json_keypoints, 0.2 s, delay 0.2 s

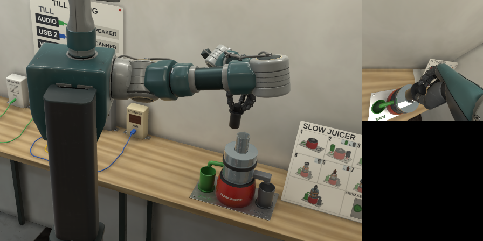R 334 -455 1133, 1 1 -100, 56 -83 0, 20, tips 15 28 124, 22 62 126, 4 63 125, -13 57 122, -28 59 109. Base. Camera -1188 -296 1989, 85 1 -52, 5 -100 6
{"arm": {"points": [332.1, -455.5, 1253.3, 322.5, -438.0, 1133.3, 345.0, -471.0, 1133.4], "thumb": [14.6, 27.7, 124.3], "index": [21.7, 62.1, 125.5], "middle": [4.1, 63.3, 125.5], "ring": [-12.5, 57.1, 121.5], "little": [-27.6, 58.9, 109.4]}, "base": [0.0, 0.0, 0.000]}

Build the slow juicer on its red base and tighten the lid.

{"arm": {"points": [311.6, -487.9, 1241.3, 306.1, -476.6, 1121.3, 320.1, -497.1, 1121.3], "thumb": [16.7, 45.0, 119.2], "index": [20.7, 53.6, 122.5], "middle": [4.1, 57.3, 123.5], "little": [-27.6, 58.9, 109.5]}, "base": [0.0, 0.1, 0.000]}
